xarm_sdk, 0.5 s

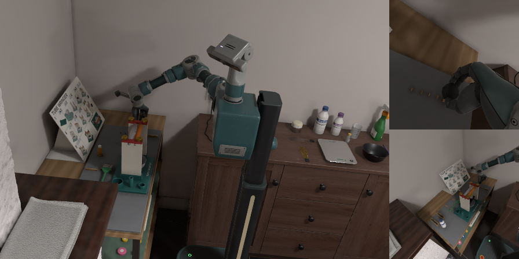R 500 -465 84, 2 19 -98, -19 -96 -19, 33, tips 15 23 124, 24 71 125, 6 70 125, -10 42 56, -22 42 51. Base. Camera 206 1353 1194, -1 -85 -52, -99 -5 10
arm.set_servo_cartesian([499.7, -465.4, 84.4, -168.9, 0.9, -10.8])
arm.set_gripper_position(290)
arm.move_thumb(15.2, 22.8, 124.2)
arm.move_index(24.0, 70.5, 125.1)
arm.move_middle(6.2, 70.5, 125.1)
arm.move_ring(-10.0, 41.7, 56.4)
arm.move_little(-21.9, 41.7, 51.5)
base.move(0.0, 0.0, 0.0)

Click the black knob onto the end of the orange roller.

arm.set_servo_cartesian([469.6, -383.9, 161.3, -128.7, 1.6, -5.0])
arm.set_gripper_position(152)
arm.move_thumb(16.9, 45.9, 117.3)
arm.move_index(22.2, 58.4, 122.2)
arm.move_middle(6.3, 60.5, 121.1)
arm.move_ring(-10.2, 42.9, 56.1)
arm.move_little(-21.5, 41.6, 51.4)
base.move(0.0, -0.1, 0.0)
